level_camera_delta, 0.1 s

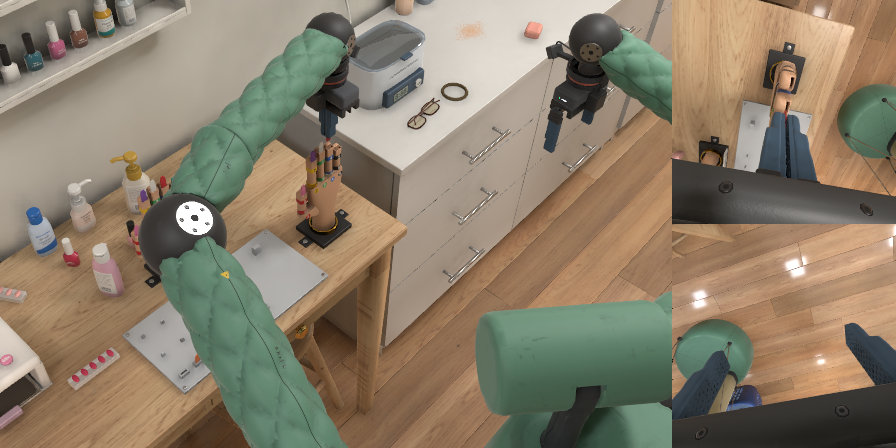R 456 1045 1207, 0 100 0, 73 0 68, 110. L -6 1045 1206, -1 100 1, 73 1 -68, 1. Base. Camera 1313, 1 74 68, 100 -1 0

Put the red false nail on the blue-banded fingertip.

R501500500 L502503500500500500499 B500500500
